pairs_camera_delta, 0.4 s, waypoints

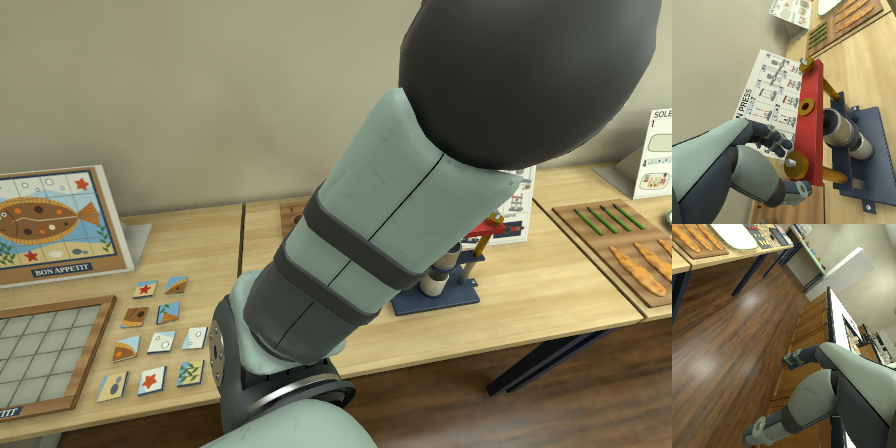R 448 340 187, 0 69 72, 100 0 0, 81, tips 13 -8 103, 20 86 105, 5 88 106, -9 34 55. L 169 3 592, 0 69 72, -60 58 -55, 42, tips 12 -12 104, 20 -66 105, 5 -66 105, -9 -33 56. Base. Head 65 46. Camera 1553, 0 -69 -72

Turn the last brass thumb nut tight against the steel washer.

R: position x=+1 y=+1 z=+0 thumb thumb_x=+0 thumb_y=+0 thumb_z=+0 index index_x=+0 index_y=+2 index_z=+0 middle middle_x=+0 middle_y=+0 middle_z=+0 ring ring_x=+0 ring_y=+0 ring_z=+0 | L: position x=+0 y=+2 z=-1 rotation rx=+0.0 ry=-32.5 rz=-33.8 grip=+1 thumb thumb_x=+0 thumb_y=+0 thumb_z=+0 middle middle_x=+0 middle_y=+1 middle_z=+0 ring ring_x=+0 ring_y=+0 ring_z=-1 | base forward=+0 left=+0 turn_left=+0.0
